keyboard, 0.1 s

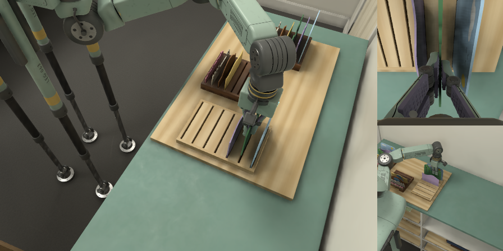R 162 654 446, 0 100 0, 90 0 -44, 2. Base. Camera 794, 0 82 57, 100 0 0

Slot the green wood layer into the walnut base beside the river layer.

> d4 r17 w12 x2
